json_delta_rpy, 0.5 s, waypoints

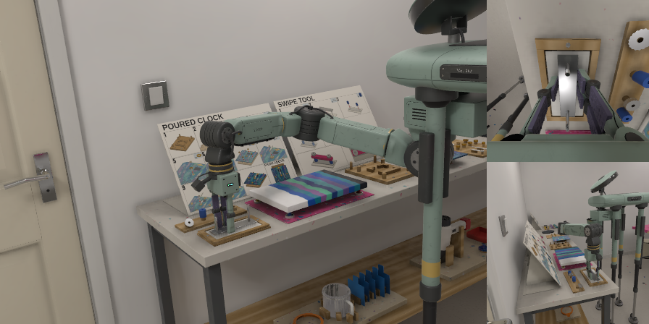R 454 524 28, 0 0 -100, 100 0 0, 31. Base. Camera -660 1100 539, 83 -48 -26, -52 -85 -9

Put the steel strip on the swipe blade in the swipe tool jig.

{"arm": {"position": {"x": 0.0, "y": 0.0, "z": 0.2}, "grip": 0.38}}
